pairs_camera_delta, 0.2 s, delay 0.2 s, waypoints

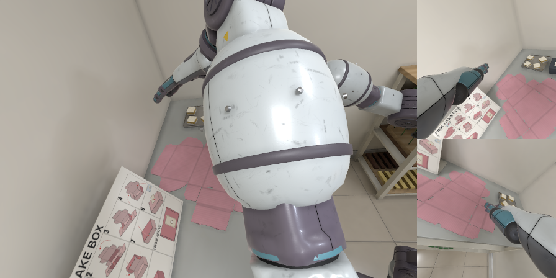R 277 -81 848, 32 72 61, -85 -7 53, 35, tips 72 128 92, 37 177 120, 6 190 126. L -9 -68 477, 17 70 70, 87 23 -44, 34, tips 72 -128 92, 37 -174 124, 6 -190 126. Base. Camera 1549, -17 -70 -69

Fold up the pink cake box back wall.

R: position x=-1 y=+0 z=-1 rotation rx=+0.1 ry=+0.3 rz=+0.4 grip=+1 thumb thumb_x=+0 thumb_y=+0 thumb_z=+0 middle middle_x=+0 middle_y=-1 middle_z=+1 | L: position x=+5 y=+14 z=+28 rotation rx=-0.2 ry=+0.1 rz=-0.1 grip=-1 thumb thumb_x=+0 thumb_y=+0 thumb_z=+1 index index_x=+0 index_y=-3 index_z=-5 middle middle_x=+0 middle_y=+0 middle_z=+0 | base forward=+0 left=+0 turn_left=+0.0
